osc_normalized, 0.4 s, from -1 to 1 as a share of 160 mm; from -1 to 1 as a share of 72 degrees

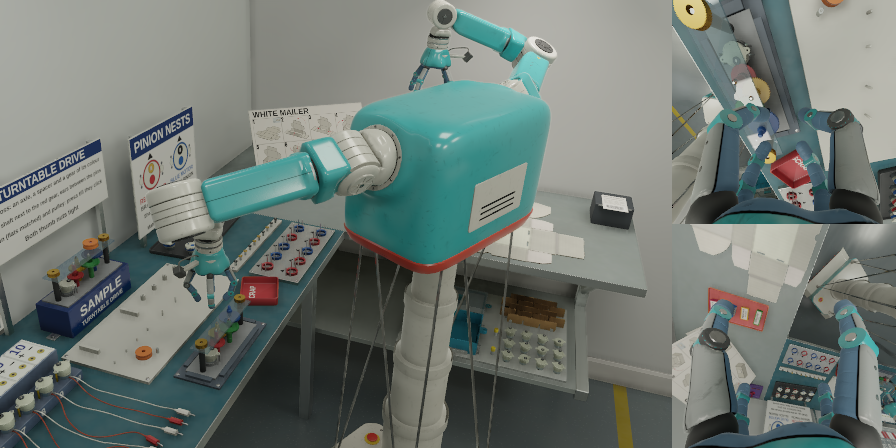R 340 -375 438, 1 1 -100, 0 100 1, 126, tips 0 -73 123, 72 0 123, 0 72 123, -72 0 123. L 316 404 106, 0 0 -100, 57 82 0, 46, tips 0 29 123, 30 0 123, 0 -30 123, -29 0 123. Base. Camera -705 1066 925, 62 -64 -46, -70 -71 5

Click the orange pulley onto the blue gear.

[0.000, 0.000, 0.000, 0.000, 0.000, 0.000, -1.00, 0.000, 0.000, 0.000, 0.000, 0.000, 0.000, 0.000, 0.000, 0.000, 0.000, 0.000, 0.000, 0.080, 0.380, -0.087, 0.000, 0.010, 0.264, 0.26, 0.000, 0.000, 0.000, 0.000, 0.000, 0.000, 0.000, 0.000, 0.000, -0.007, 0.000, 0.001, 0.000, 0.000, 0.000]
